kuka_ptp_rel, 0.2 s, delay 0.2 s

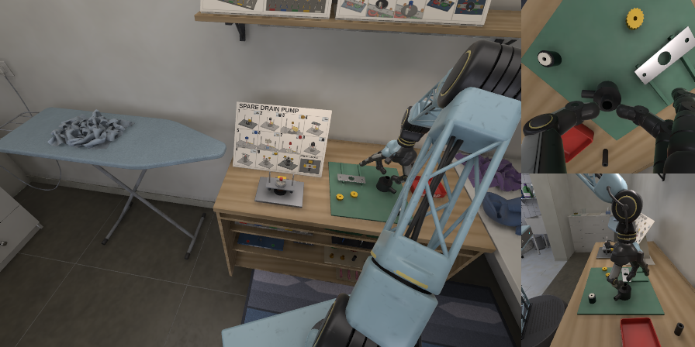R joints 49 46 8 89 -8 47 -59, 601 -515 880, 0 0 -100, 93 36 0, 25, tips 0 -25 158, 30 110 168, 0 23 160, -30 112 167. Torso joints 485. Camera 19 183 1638, 68 -17 -71, -24 -97 0

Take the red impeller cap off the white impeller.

PTP_REL {A1 -2.15, A2 -2.96, A3 0.16, A4 3.06, A5 0.30, A6 -0.11, A7 2.37}
GRIP(25.3)
SET_ring({ring_x 0.0, ring_y 0.8, ring_z -1.0})
